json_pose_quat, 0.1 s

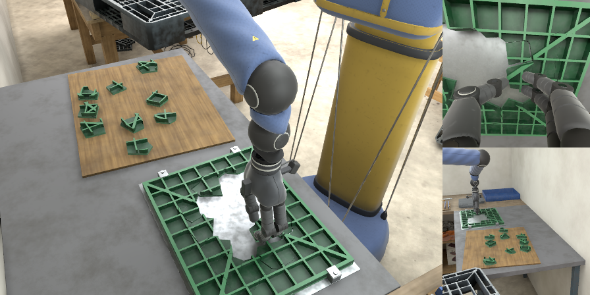R 752 117 52, 1 1 -100, 36 93 1, 25, tips 0 -27 176, 15 20 178, -15 21 178. Base. Camera 1216 430 754, -55 -52 -65, -68 73 0
{"arm": {"position": [0.752, 0.117, 0.052], "rotation": [0.004, 0.182, 0.983, 0.006], "gripper": 0.025, "thumb": [0.000, -0.027, 0.176], "index": [0.015, 0.020, 0.178], "middle": [-0.015, 0.021, 0.178]}, "base": [0.000, 0.000, 0.000]}

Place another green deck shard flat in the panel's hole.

{"arm": {"position": [0.751, 0.118, 0.046], "gripper": 0.010, "thumb": [0.000, -0.020, 0.174], "index": [0.015, 0.015, 0.176], "middle": [-0.015, 0.015, 0.176]}}
